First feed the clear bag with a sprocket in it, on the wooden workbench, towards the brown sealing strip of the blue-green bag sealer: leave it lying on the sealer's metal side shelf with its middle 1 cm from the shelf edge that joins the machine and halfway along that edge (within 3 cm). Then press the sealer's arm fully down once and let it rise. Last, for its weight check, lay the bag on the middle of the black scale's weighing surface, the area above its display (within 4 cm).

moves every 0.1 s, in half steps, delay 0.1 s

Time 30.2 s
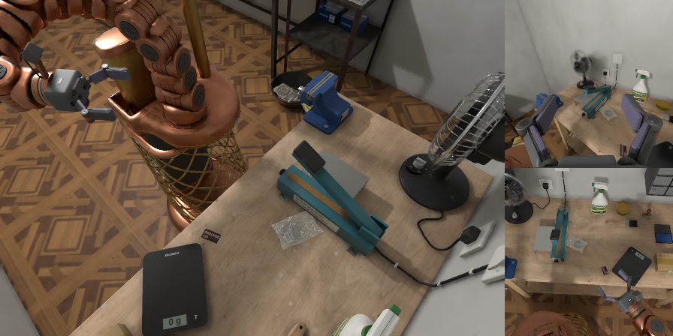C558 R429599357600507494493505400096e364584418

hold
R507506495499498504500
R520516487500496512500
R536532478501492520500
R552544470501490529500
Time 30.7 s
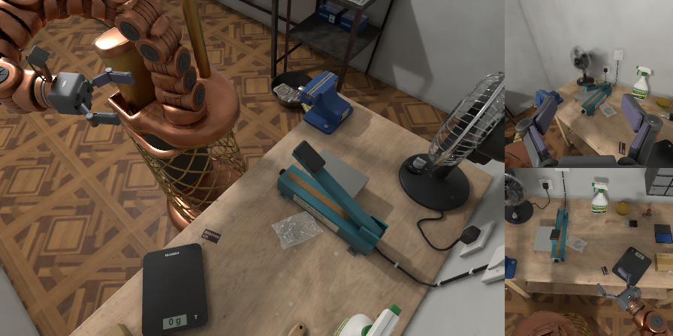C558 R432601355599513496495505400096e365583416

R563556462499488530500
R572564459499486532500
R574572458497486530500
R576574460497488528500
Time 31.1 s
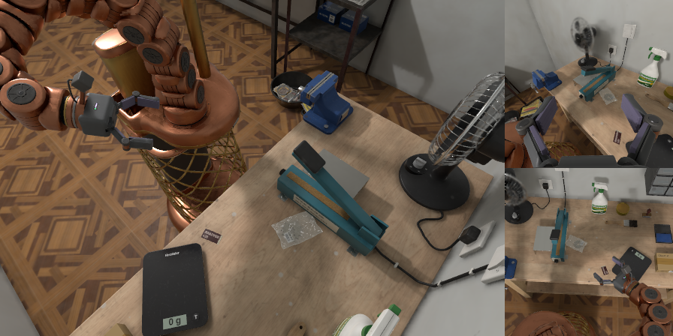C558 R445614347594535506505504400096e376575401

R573576462498488524500
R573576462496488522500
R573576464495490519500
R573578466495490515500
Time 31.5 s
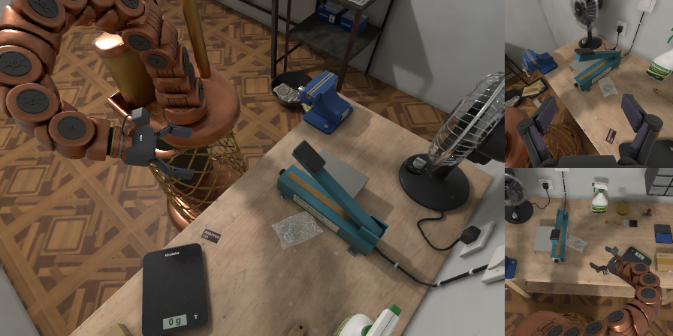C558 R463632338584552515516503401096e395574380

R573580466496492511500
R572580470496492510500
R572580472496492510500
R572582472497492508500
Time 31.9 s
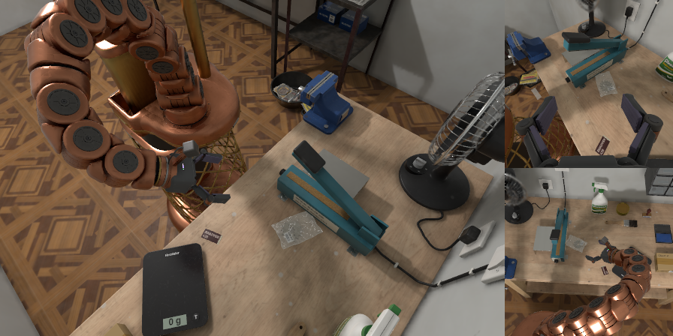C558 R479649331578558520523503403096e409580365

R571582476495492505500
R569586475495494503500
R569584477498494502500
R570586482498494500500
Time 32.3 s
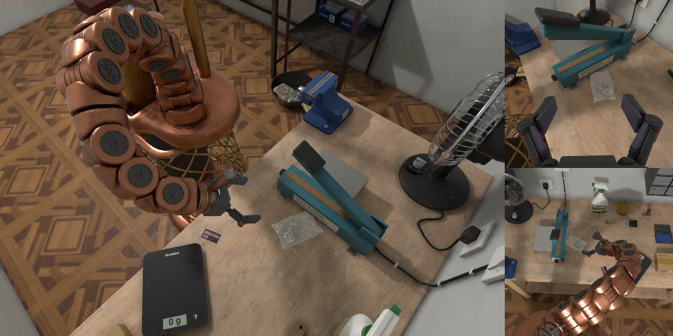C558 R492664327576561524529502404096e420588355

R570586482498494500500
R567588485498494498500
R561582490498494498500
R552574495498496498500
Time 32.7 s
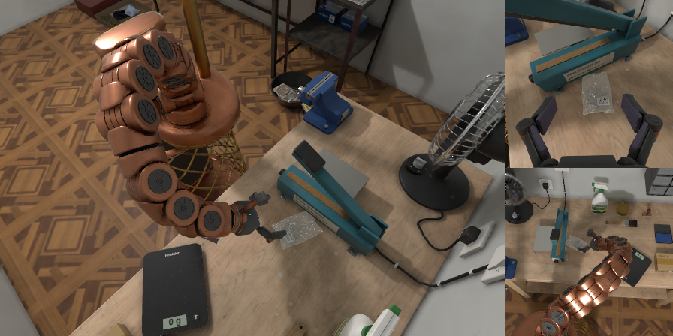C558 R507683324574560529536501407096e434602343

R541556495498498498500
R527540496
R514522498
hold
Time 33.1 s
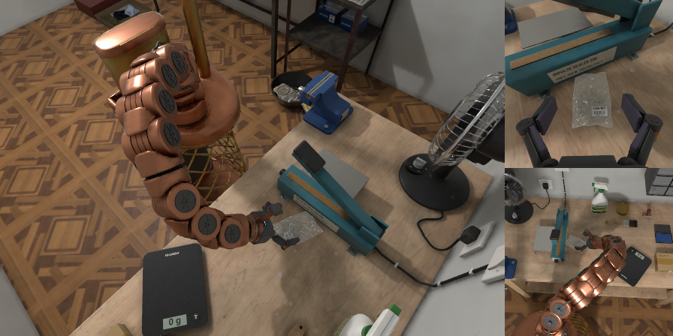C558 R515694323574560531538501407096e443613337

R500502500
hold
hold
R506512499
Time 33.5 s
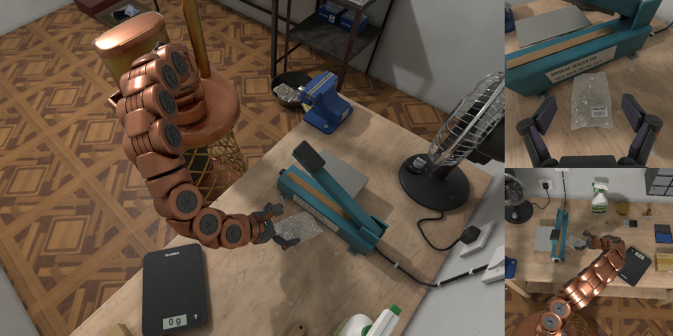C558 R515694323574560530537500407096e443614337

R514534500
R518548503
R513548504
R510540504
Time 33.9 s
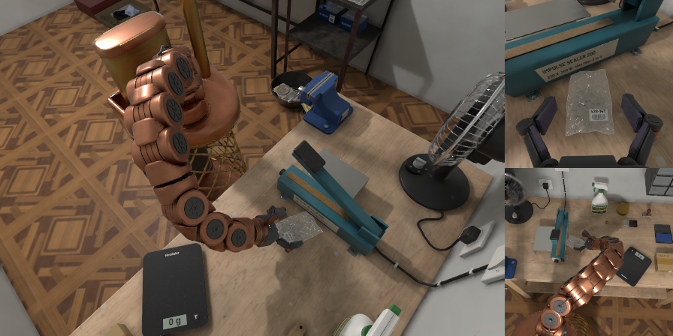C558 R518701323574560530537500407096e446618336

R506526503
R502512502
hold
hold
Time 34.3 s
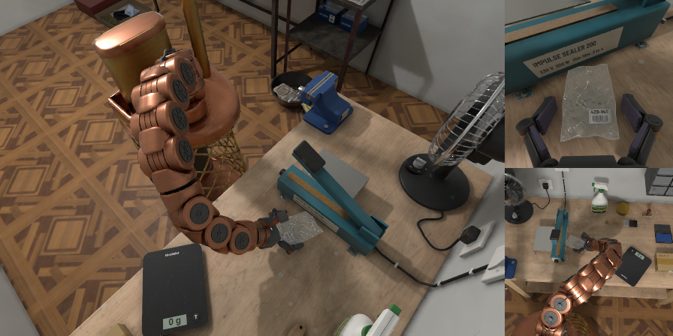C558 R519707324574560530537500407096e447623335

R500498500500500500475
hold
hold
R500500500
hold
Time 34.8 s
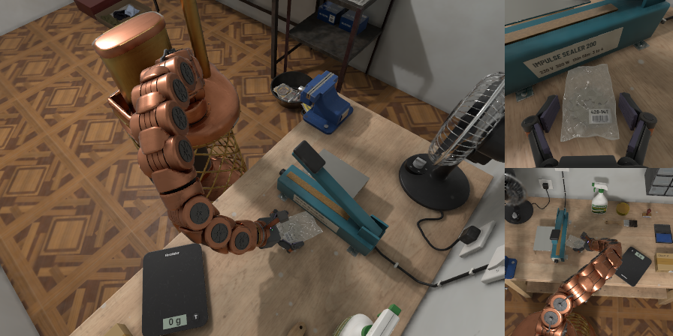C558 R519706324574560530537500407082e447623335

hold
hold
hold
R498500500
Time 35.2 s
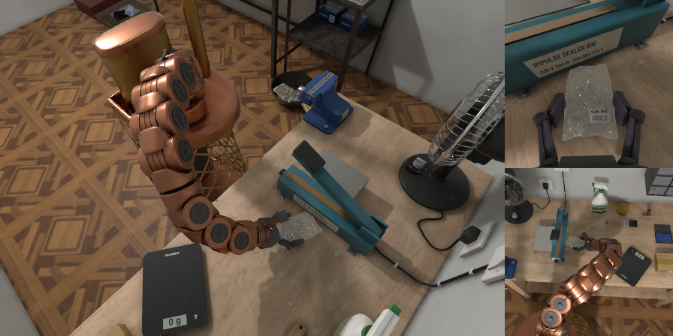C558 R519706324574560530537500407074e447623335

R487500494500500500496
R476498488
R467494480500502500500
R468486476500506500500
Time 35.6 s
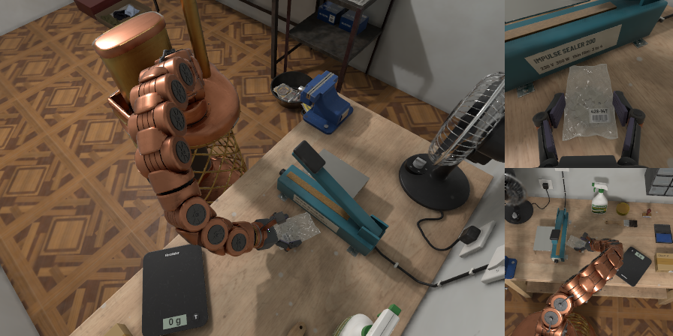C558 R515706322575560530537500407074e444623334

R483464467500516500500
R501438458500526500500
R519414459500536500500
R532404465500544500500
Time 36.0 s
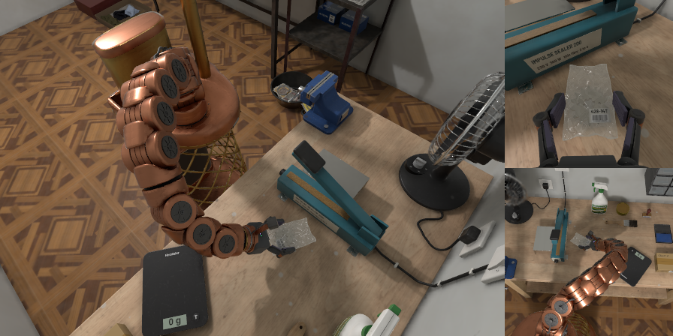C558 R512698315577560521527500404074e440618336

R545398473498548500500
R554402483498550500500
R563406499500550500500
R569410510500550500500
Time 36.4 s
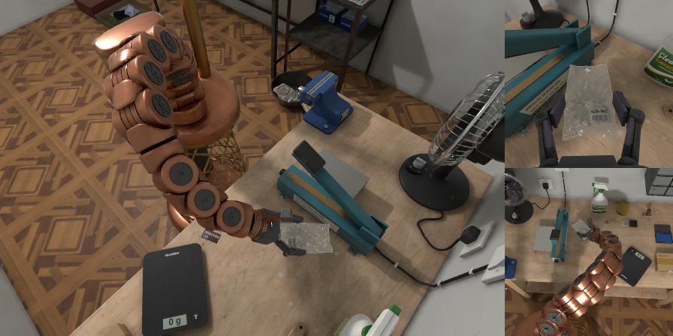C558 R523675309580560491488500401074e443597352

R575422525500550500500
R577428535498550500500
R581440550498550500500
R579450558500550500500
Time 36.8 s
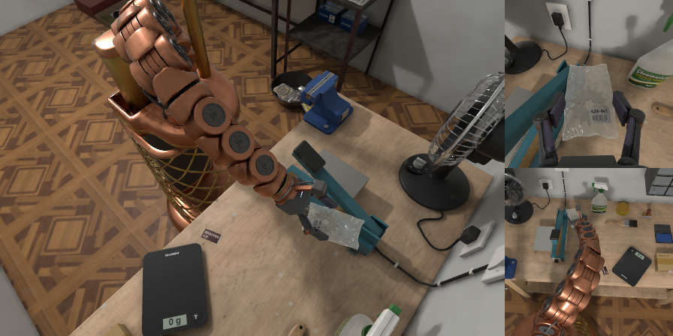C558 R537661314573560466458500409074e453587365

R576464564500550502500
R573478569498548502500e628474619
R572496577498550500500e624496617
R566510586500552500500e627510621
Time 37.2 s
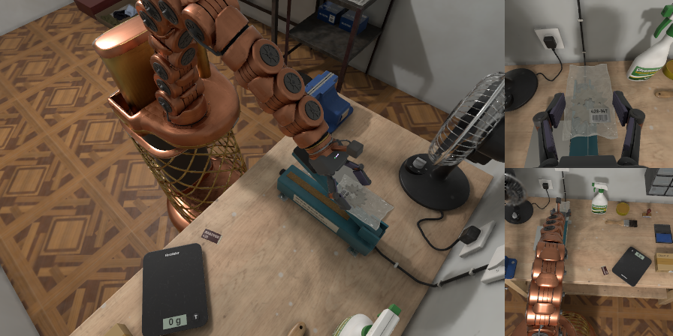C558 R555652329553560440425500434074e484578395

R563524594500552502500e628524617
R555536597498552502500e621538602
R542552596498554500500e617554589
R535562593498556500500e615566585
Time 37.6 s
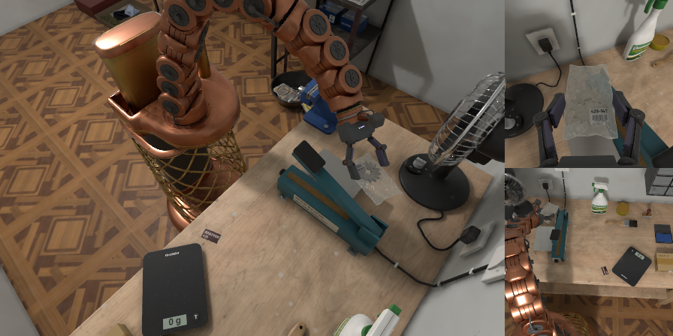C558 R565657345530560426407500462074e503582411

R520568585500558502500e611574576
R509570577500558502500
R492566561498558502500
R475562540498560502500
